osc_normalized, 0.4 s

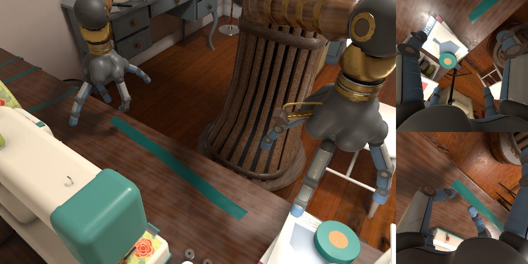R 622 -243 858, 0 0 -100, 9 100 0, 50, tips 0 -35 179, 141 0 160, 0 35 179, -141 0 160. L 628 373 983, 0 0 -100, 0 -100 0, 195, tips 0 110 179, 110 0 179, 0 -110 179, -110 0 179. Camera 1047 382 1409, -59 -42 -69, -58 81 0

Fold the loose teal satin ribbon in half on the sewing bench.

[0.006, -0.004, -0.223, 0.000, 0.000, 0.000, 0.49, 0.000, 0.000, 0.000, 0.000, 0.000, 0.000, 0.000, 0.000, 0.000, 0.000, 0.000, 0.000, 0.000, 0.000, 0.000, 0.000, 0.000, 0.000, -1.00, 0.000, 0.000, 0.000, 0.000, 0.000, 0.000, 0.000, 0.000, 0.000, 0.000, 0.000, 0.000]
